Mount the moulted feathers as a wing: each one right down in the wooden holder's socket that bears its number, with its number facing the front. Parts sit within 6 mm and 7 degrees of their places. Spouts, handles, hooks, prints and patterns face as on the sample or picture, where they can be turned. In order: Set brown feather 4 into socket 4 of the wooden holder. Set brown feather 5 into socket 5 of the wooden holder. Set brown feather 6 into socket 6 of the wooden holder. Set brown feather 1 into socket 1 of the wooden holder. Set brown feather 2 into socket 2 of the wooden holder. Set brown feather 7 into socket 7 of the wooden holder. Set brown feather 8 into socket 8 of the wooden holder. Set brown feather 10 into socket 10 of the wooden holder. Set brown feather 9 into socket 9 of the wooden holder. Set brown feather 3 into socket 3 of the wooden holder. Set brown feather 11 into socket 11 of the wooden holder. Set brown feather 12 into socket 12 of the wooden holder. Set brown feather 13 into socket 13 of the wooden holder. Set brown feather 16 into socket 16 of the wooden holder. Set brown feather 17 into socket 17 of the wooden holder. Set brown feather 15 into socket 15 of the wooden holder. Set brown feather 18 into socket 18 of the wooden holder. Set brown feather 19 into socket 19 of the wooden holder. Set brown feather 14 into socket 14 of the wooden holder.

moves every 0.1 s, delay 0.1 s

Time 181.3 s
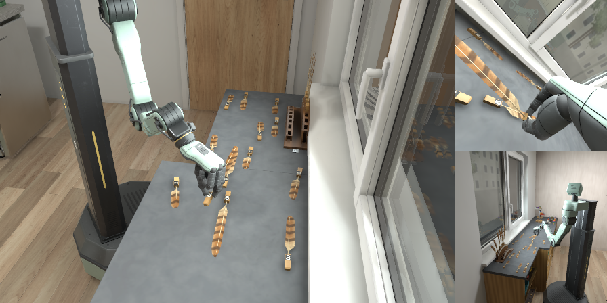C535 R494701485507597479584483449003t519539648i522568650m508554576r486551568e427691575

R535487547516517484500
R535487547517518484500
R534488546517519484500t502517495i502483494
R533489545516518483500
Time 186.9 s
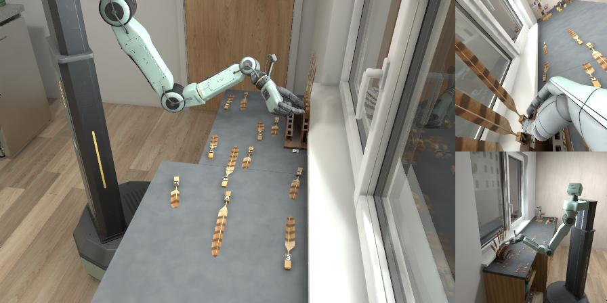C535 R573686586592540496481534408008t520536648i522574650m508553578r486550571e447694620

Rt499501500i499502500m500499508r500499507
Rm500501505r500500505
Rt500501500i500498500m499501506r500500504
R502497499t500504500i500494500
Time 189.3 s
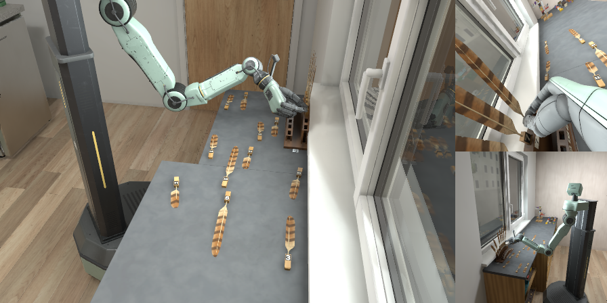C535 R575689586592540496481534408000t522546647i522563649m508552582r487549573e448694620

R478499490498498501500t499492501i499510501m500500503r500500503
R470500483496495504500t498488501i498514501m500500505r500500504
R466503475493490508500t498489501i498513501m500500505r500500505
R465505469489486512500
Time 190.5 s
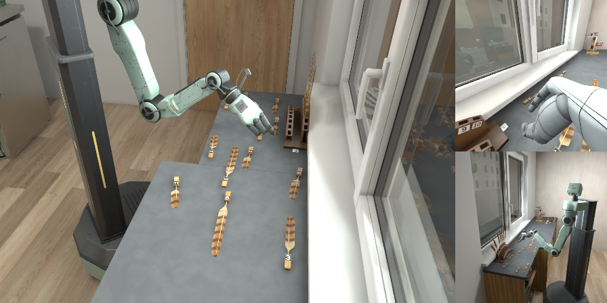C535 R539695557557581513533491406016t520531648i520580650m508552589r487549579e428701607

R476507474484480517500
R476507474484480517500
R475508473483479518500
R474509472482478519500
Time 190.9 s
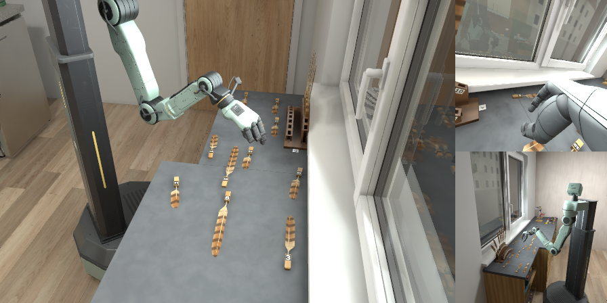C535 R527699545532595505563482424016t520531648i520580650m508552589r487549579e428700602

R473510471483478518500
R471511470483479518500
R470513470483480517500
R470516470485482516500
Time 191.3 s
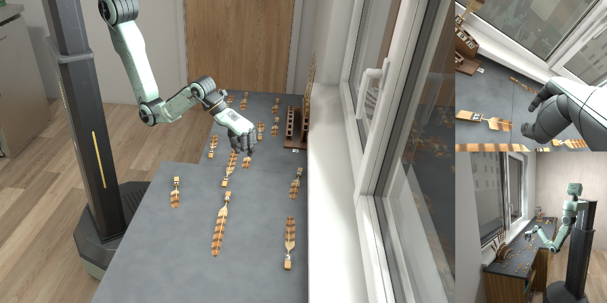C535 R514704531507599485588487454016t520531648i520580650m508552589r487549579e428699597

R474518474489486513500
R478518478492490508500
R486517486495495504500
R493514494498499502500
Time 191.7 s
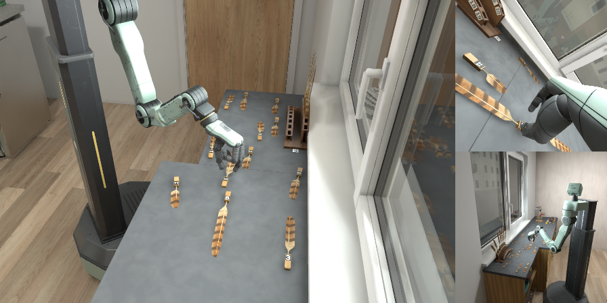C535 R502712519496595470596496473016t520531648i520580650m508552589r487549579e424700596

R498508499
hold
R501500500500500500500
hold
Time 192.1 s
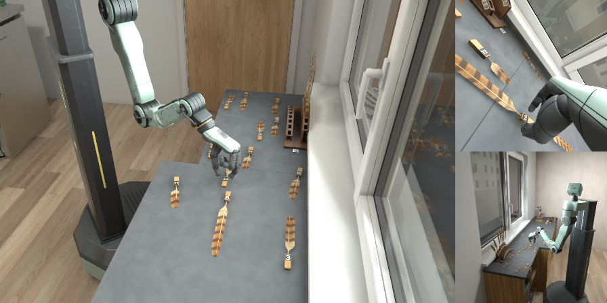C535 R501714518495595470596497473016t520531648i520580650m508552589r487549579e424700596

hold
hold
R500506501t500502501i501496500
R501513502t500504501i501494500
R500512501t500504500i501494500
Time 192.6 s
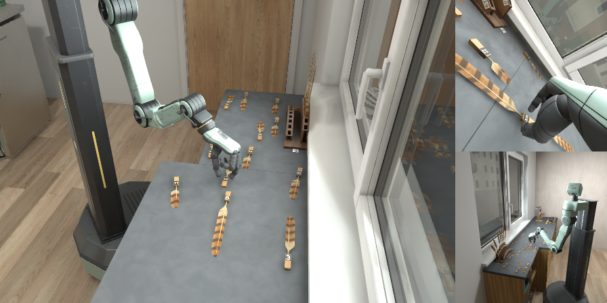C535 R502717519495595470596497473012t520533649i521577650m508552589r487549579e423700597

R500506500t500506500i501494500
R500503500t500506500i501494500
Ri500494500
Rt500508499i500494500
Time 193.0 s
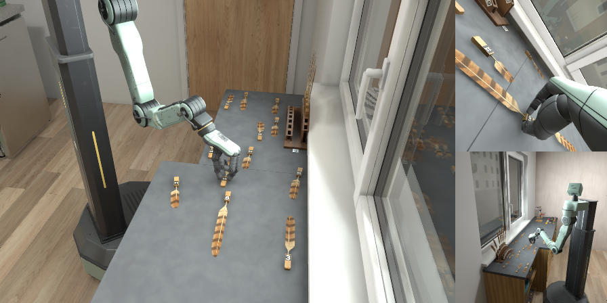C535 R501718519494595470596497473006t519536650i522570651m508552589r487549579e423700598

Rt501504499i500498499
Rt501510497i501492497m500500499r500500499
Rt502517495i502486495m500500496r500500496
R501500499t503522493i503482493
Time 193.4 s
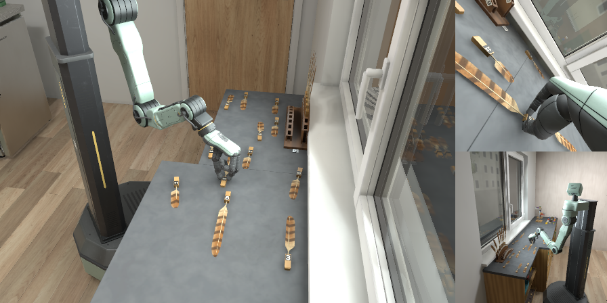C535 R502718519494595470596497473003t518538649i522568650m508552587r487549578e423700598

R501496500t503520494m500500496r500500496
R501491500t503517495i503485494m500500496r500500497
R502486502500501499500t502512497i501490497m500500496r500500497
R510480508503503497500t502510498i501492498m500500496r500501497
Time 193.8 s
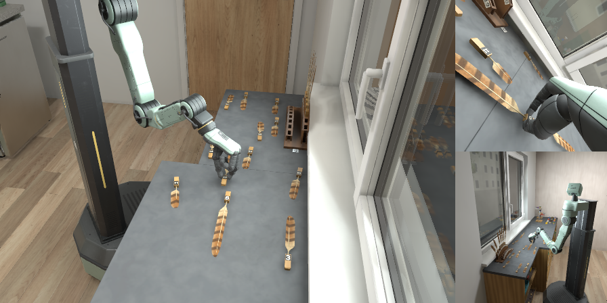C535 R502715519495595470596496473003t519539649i522568650m508552582r487549573e424700597

R519476513506507495500m500500496r500501497
R527477517512513491500i502490497m500500496r500501497
R530480520517519487500t502510497i502489496m500501497r500501497
R530482521520522484500t502512497i502487496m500501498
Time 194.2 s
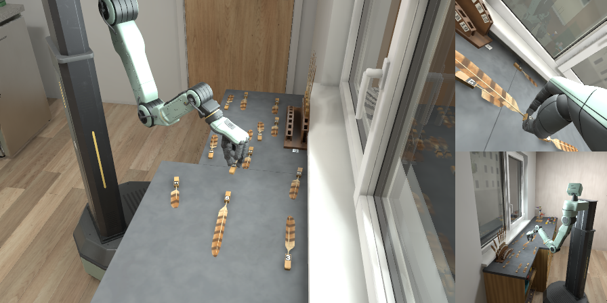C535 R515704528506599490586489450003t519539649i522568651m508553577r487550568e430698594

R530485521521523483500t502515496i502485495m500501499r500502498
R528487520521523483500t502517495i502484494m500501499
R527489519521524482500t503520494i504481493
R525491519521523482500
